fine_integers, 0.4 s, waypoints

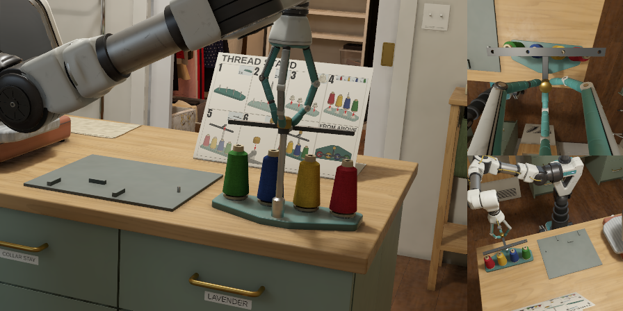R 407 -537 1114, 0 0 -100, -44 -90 0, 22, tips 0 -17 199, 16 8 199, -15 9 200. Base. Camera -1027 -905 1414, 92 30 -25, 32 -94 6
40665,-53743,111400,-30613,7052,50,2201,0,-1683,19907,1628,839,19936,-1463,880,19968,0,0,0

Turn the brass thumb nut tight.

40634,-53838,111430,-22757,21651,36,758,0,-600,19605,119,283,19445,-49,87,19370,4,27,-1
